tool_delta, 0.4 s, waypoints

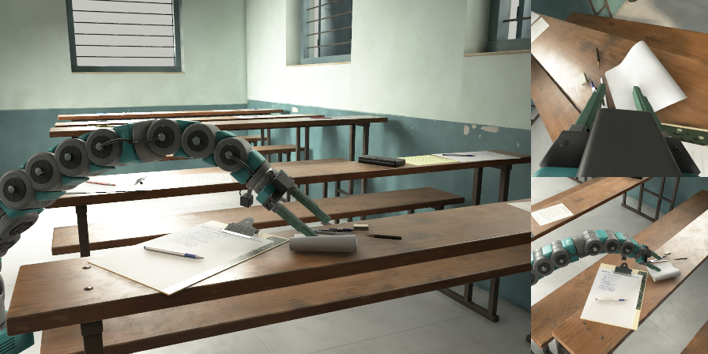R 108 303 964, 75 63 -17, -50 39 -77, 50. Camera 602, 0 20 98, 100 1 0

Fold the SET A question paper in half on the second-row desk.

R500514500500500497458
